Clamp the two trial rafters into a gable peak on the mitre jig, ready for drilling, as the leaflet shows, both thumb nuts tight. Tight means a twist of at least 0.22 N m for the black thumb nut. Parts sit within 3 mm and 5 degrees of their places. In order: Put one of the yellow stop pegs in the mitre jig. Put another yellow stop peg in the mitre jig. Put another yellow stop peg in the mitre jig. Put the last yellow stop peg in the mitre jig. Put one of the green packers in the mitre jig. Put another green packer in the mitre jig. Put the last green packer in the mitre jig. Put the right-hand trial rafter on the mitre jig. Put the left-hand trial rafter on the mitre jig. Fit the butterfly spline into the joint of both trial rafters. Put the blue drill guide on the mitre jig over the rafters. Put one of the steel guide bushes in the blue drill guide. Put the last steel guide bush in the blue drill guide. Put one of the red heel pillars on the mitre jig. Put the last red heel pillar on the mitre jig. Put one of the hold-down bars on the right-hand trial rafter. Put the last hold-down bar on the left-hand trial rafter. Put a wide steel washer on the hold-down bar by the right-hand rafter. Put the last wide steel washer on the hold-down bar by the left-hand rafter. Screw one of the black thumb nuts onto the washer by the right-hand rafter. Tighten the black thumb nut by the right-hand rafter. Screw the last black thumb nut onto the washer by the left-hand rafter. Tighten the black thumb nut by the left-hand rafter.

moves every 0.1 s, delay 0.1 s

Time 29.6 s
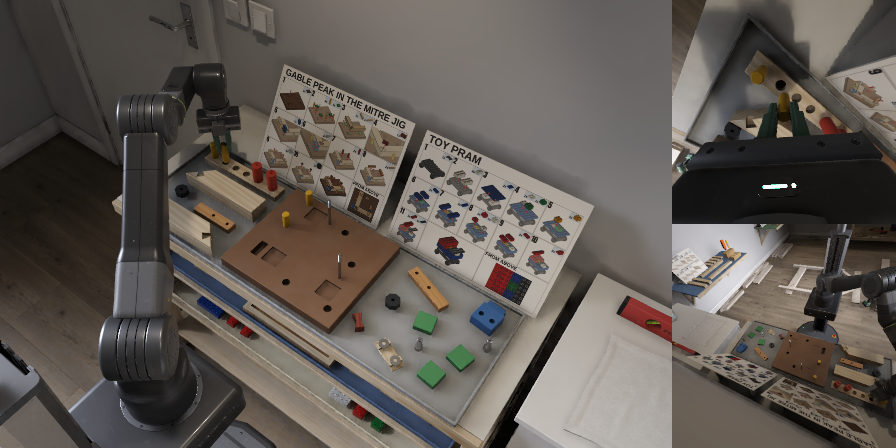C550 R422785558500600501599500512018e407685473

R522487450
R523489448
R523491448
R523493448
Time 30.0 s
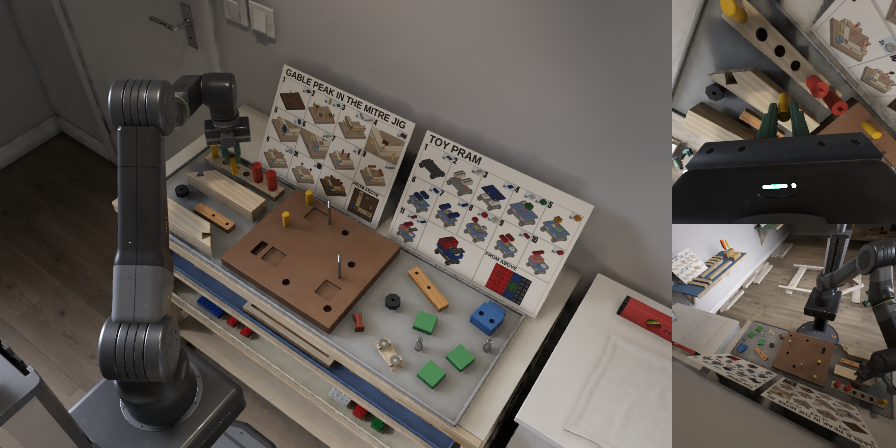C550 R431780536500600501599500512018e412669459

R522495448
R523495448
R523496448
R523498448
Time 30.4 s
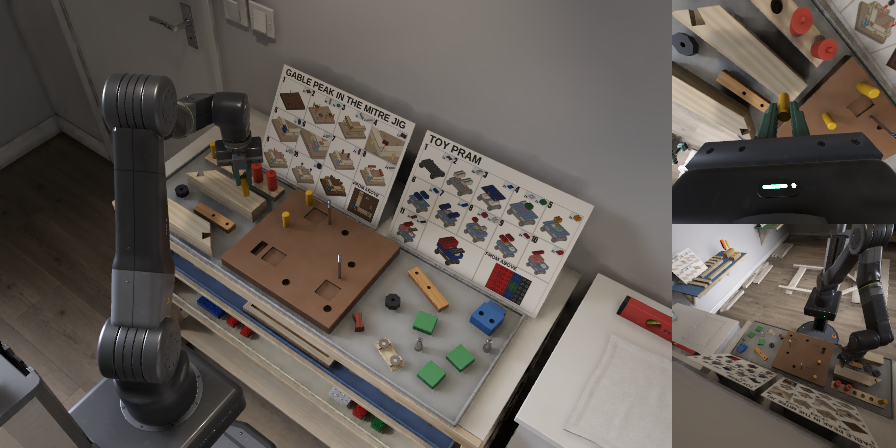C550 R441778514500600501599500512018e416659445

R523499448
R523500448
R522501448
R522502448
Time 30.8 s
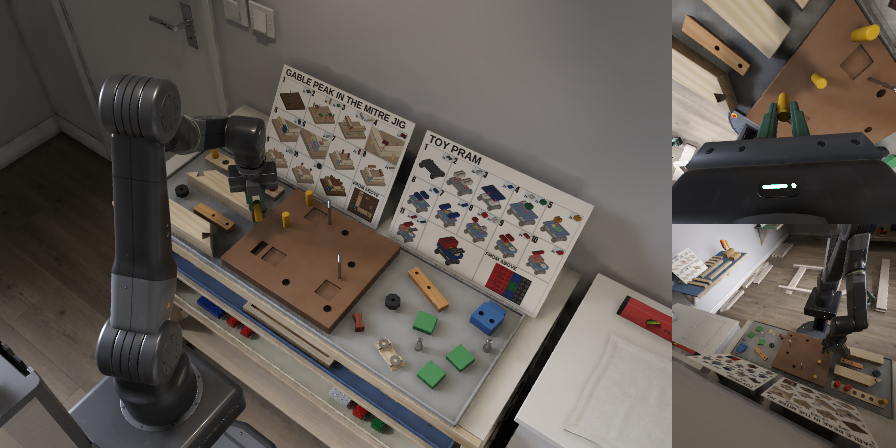C550 R451778492500600500599500512018e420652433

R523504448
R523506449
R521510451
R519513456
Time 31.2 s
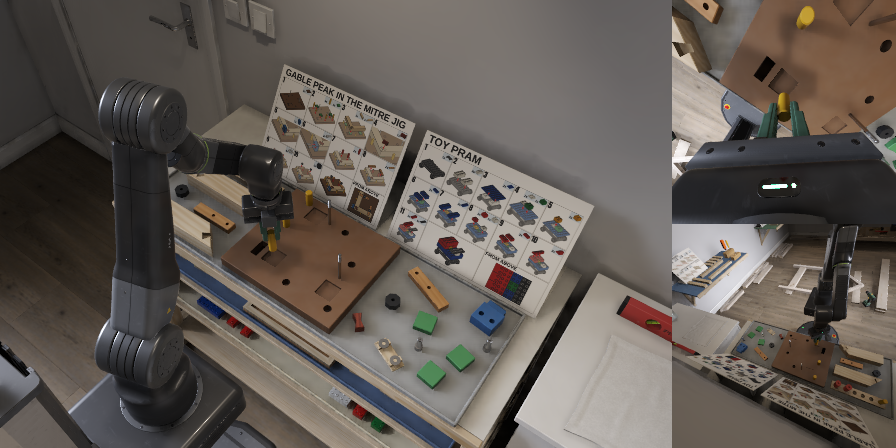C550 R461780469500600501599500512018e425649424

R514514468
R508514482
R503509492
hold
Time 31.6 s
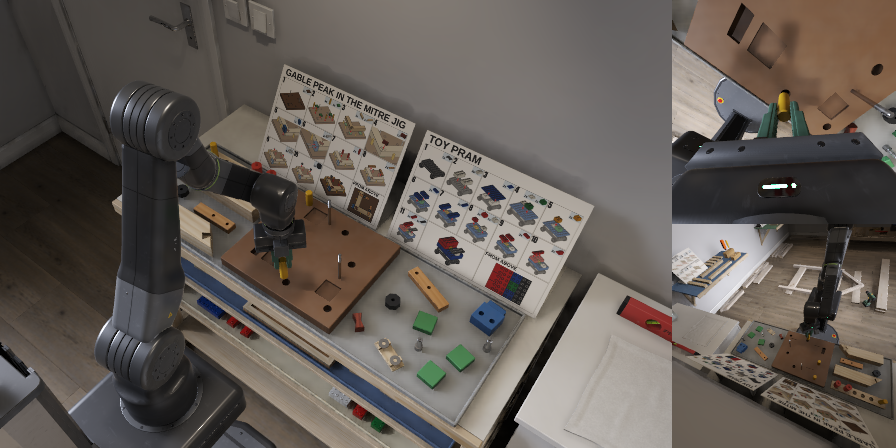C550 R466787457500600500599500512018e429650425

hold
hold
R500504501
R501508501500499501500
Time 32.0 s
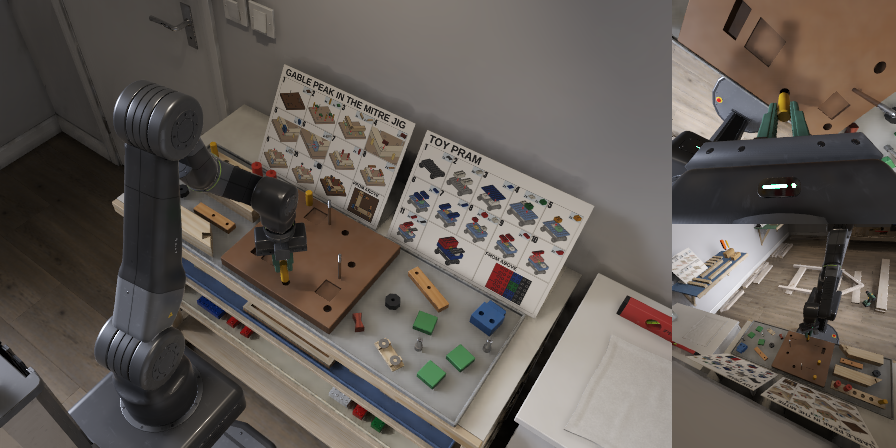C550 R466788458500600500599500512018e430650425

R501509501
R500508500
R499510499
R499513499
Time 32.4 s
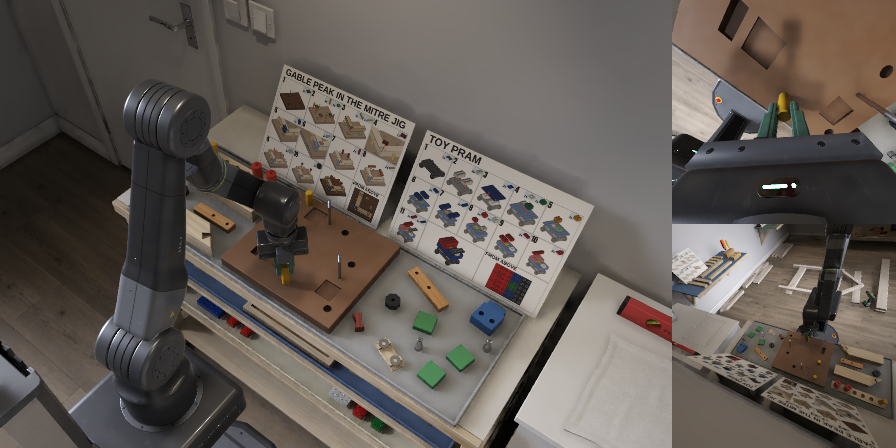C550 R466792458499600500599501513018e432652429

R500512499
R500508499
R499504499
hold
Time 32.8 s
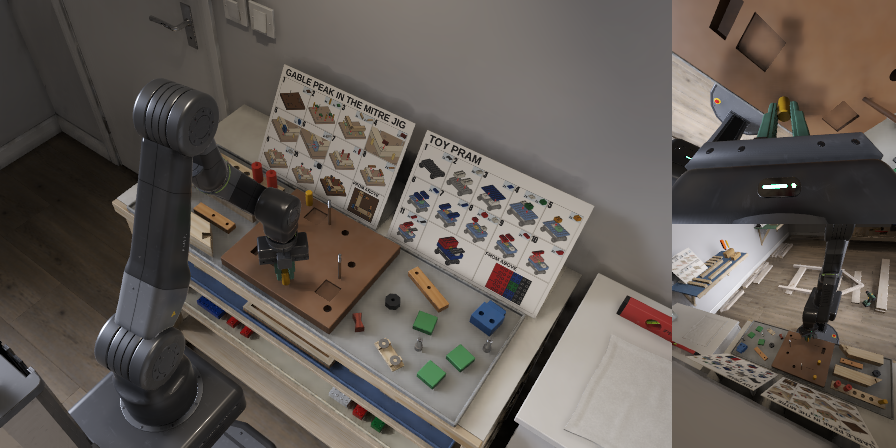C550 R466796458499600500599501513018e434654432

hold
R499500500500500500512
hold
hold
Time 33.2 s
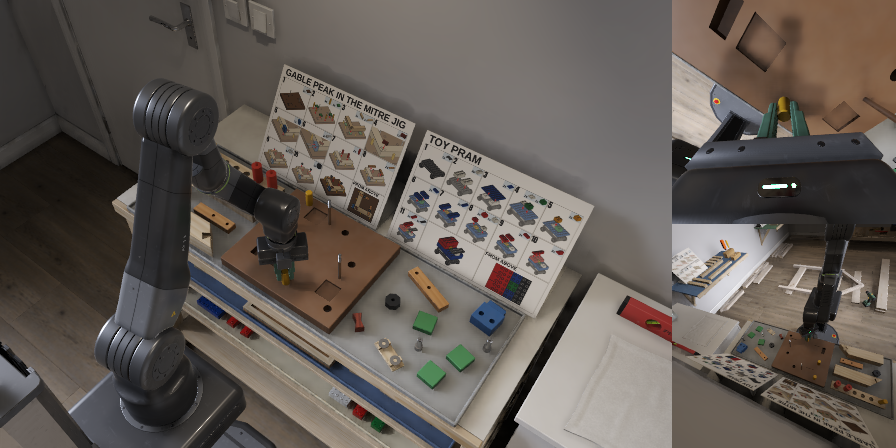C550 R466796458500600500599500513018e433654432

hold
R500500499
R500500499
R500495499
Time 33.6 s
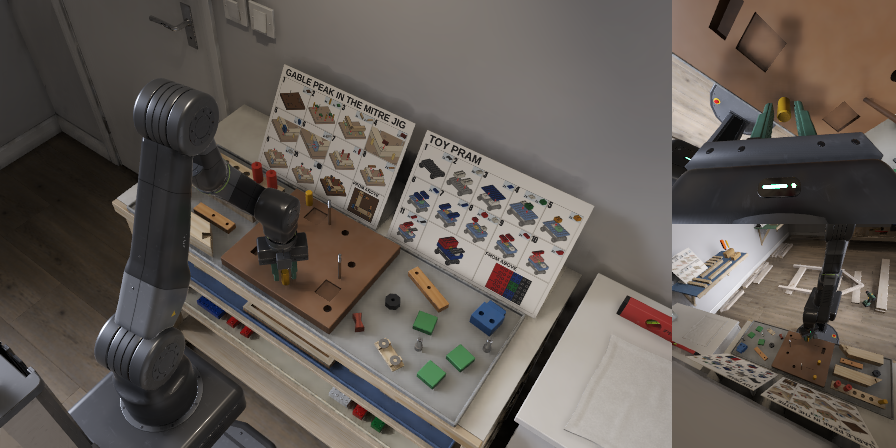C550 R466796458499600500599501513030e434654432

R500485500
R499477501
R497473503500501500500
R492474513500503500516
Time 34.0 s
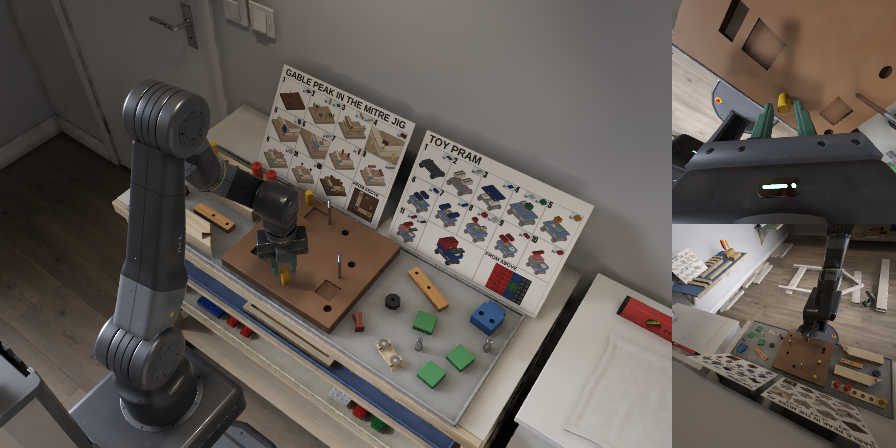C550 R466787459499600500599501512030e430650426

R486478527500506500500
R481483538500508500500
R478487544500509500500
R476490546500509500500
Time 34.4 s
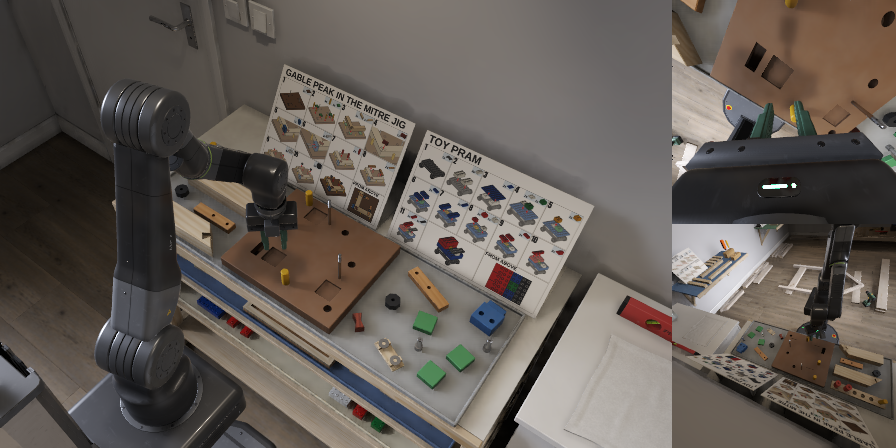C550 R458779474500600500600500502030e423649427

R476492546500509500500
R476494546501509500500
R476495546501509501500
R477496546501509501500
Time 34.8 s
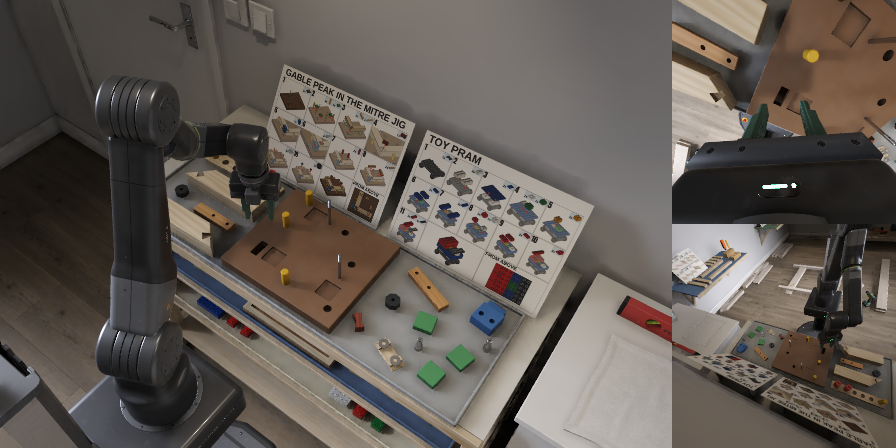C550 R448777495500600500599500488046e418653436

R477497546500509500500
R476498546500509500500
R476498546501510500500
R477499545501510500500
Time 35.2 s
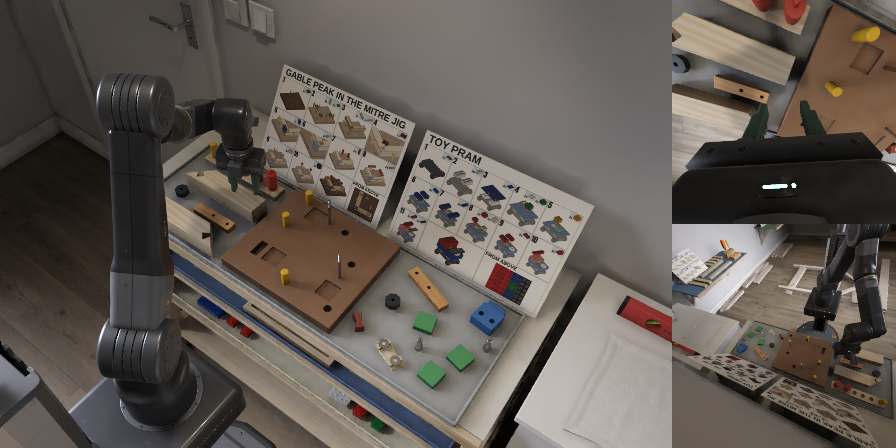C550 R438776515500600500596500474046e414660447

R477499545501509501500
R477500546501509501500
R477501546500509500500
R476502546500509500500
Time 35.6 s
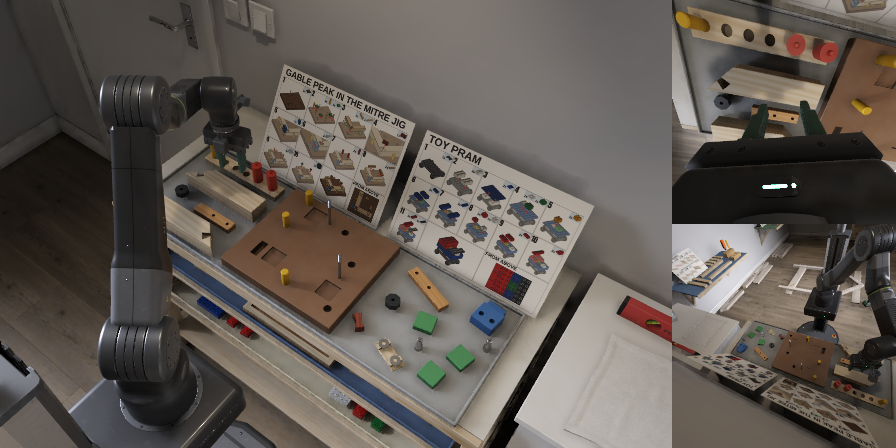C550 R428776536500600499592500460046e409670459

R477503545501509500500
R477505545501509500500
R477506545501509500500
R477508544501509500500
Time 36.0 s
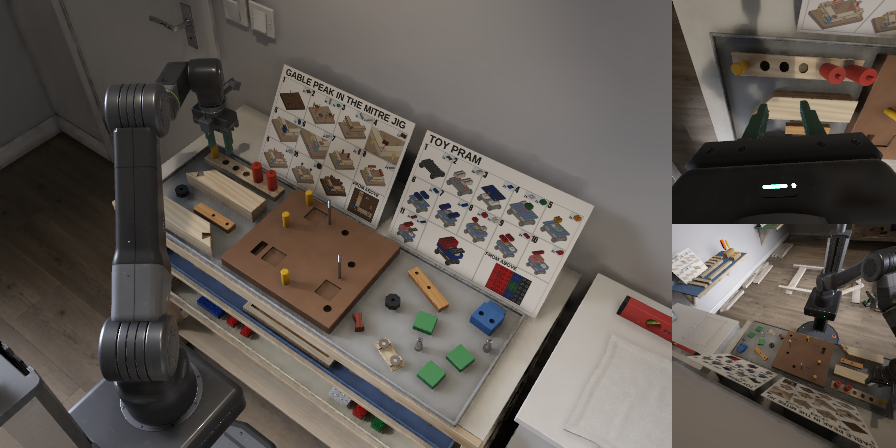C550 R418779556500600499585499448046e404684472

R479511541501509501500
R483513533500507501500
R490514520500504500500
R495510509501502500500
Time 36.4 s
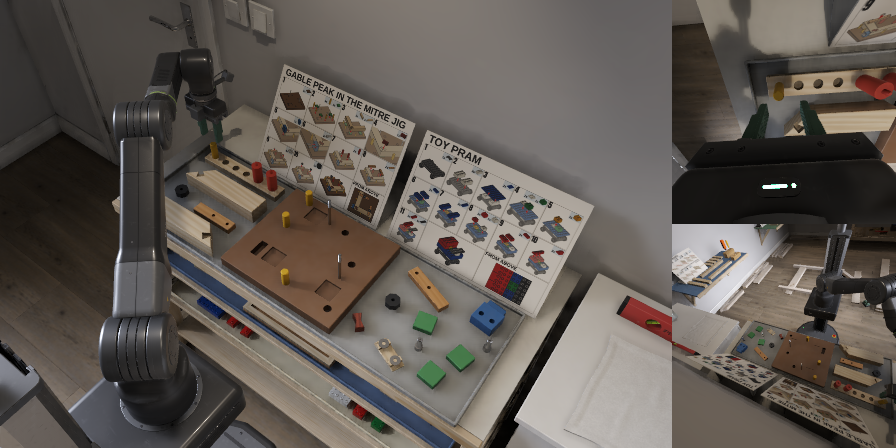C550 R411785571500600499580499439046e400702482

R498504502
R500500499
hold
hold
hold
